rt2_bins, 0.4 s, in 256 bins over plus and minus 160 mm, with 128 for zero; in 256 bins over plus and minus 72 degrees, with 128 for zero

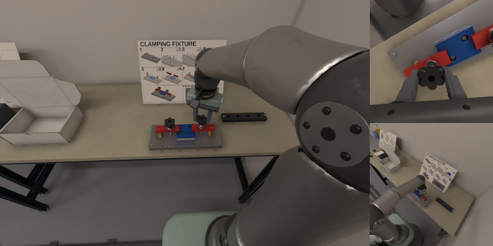R 411 68 117, 0 0 -100, 39 92 0, 39. Camera 11 147 547, 66 -2 -75, -4 -100 0

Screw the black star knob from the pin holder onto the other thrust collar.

0 128 128 122 128 128 128 186
